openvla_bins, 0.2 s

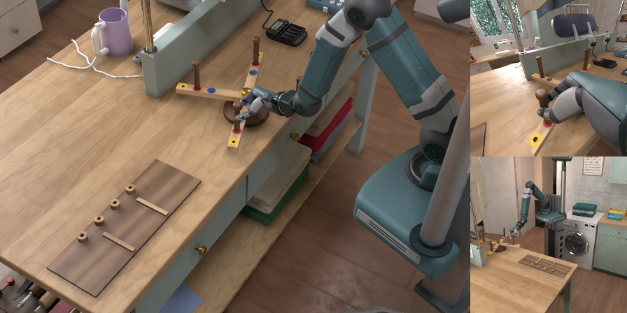R 10 -121 1857, -74 52 43, -11 -72 68, 4, tips 16 33 124, 16 59 125, 7 44 63. Camera 1358, 1 -71 -71

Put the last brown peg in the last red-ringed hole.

128 129 129 128 128 128 0 128 128 128 128 128 128 128 128 128
